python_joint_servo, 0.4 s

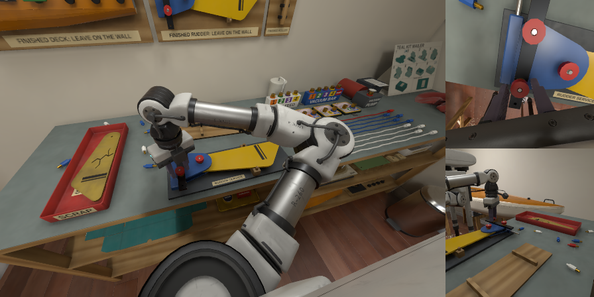R joints 64 102 -68 131 -66 98 -134, 567 25 86, 0 0 -100, 42 -91 0, 38. Torso joints 540. Base. Camera 248 -23 474, 68 -20 -71, -29 -96 0
arm.servo_j([1.121, 1.777, -1.192, 2.293, -1.160, 1.705, -2.338])
arm.gripper.move(0.038)
torso.move(0.540)
base.move(0.000, 0.000, 0.000)

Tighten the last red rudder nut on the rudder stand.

arm.servo_j([1.124, 1.788, -1.196, 2.292, -1.156, 1.696, -2.471])
arm.gripper.move(0.000)
